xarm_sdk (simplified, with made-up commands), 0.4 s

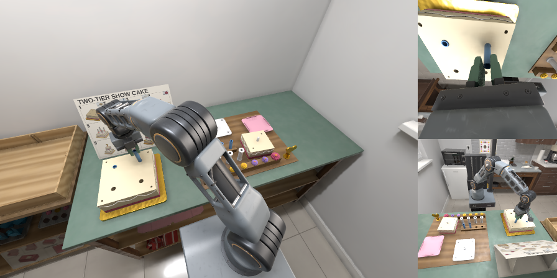R 491 301 164, 0 0 -100, 25 -97 0, 15. Base. Camera 14 141 683, 63 -21 -75, -32 -95 0
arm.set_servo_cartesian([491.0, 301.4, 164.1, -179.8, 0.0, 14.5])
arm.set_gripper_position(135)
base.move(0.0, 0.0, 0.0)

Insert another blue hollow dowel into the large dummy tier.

arm.set_servo_cartesian([491.0, 301.6, 119.7, -179.8, 0.1, 14.5])
arm.set_gripper_position(86)
